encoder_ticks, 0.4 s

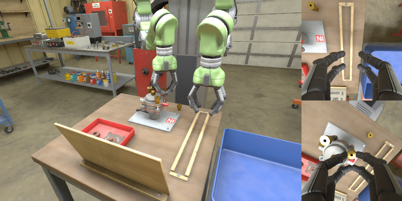R joints -38 -18 67 65 117 151 34, 391 45 957, 0 0 -100, -53 85 0, 16, tips 18 -16 147, 18 16 146, -18 6 143, -18 -6 143. L joints 4 -22 63 73 117 152 23, 450 221 946, 0 -1 -100, 0 100 -1, 31, tips 19 24 146, 18 -24 146, -18 -24 147, -18 24 146. Torso joints 776. Base. Camera 973 296 1251, -77 -42 -47, -45 89 -5
1612,1847,2806,2787,3383,3761,2437,16,18,-16,147,18,16,146,-18,6,143,-18,-6,143,2092,1801,2766,2881,3374,3781,2306,31,19,24,146,18,-24,146,-18,-24,147,-18,24,146,776,0,0,2048

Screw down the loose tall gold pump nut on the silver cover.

1620,1848,2804,2786,3385,3762,2559,2,18,-7,144,18,4,142,-18,4,142,-18,-4,142,2092,1804,2760,2883,3377,3778,2309,31,19,23,146,18,-23,146,-18,-24,147,-18,23,146,778,0,0,2048
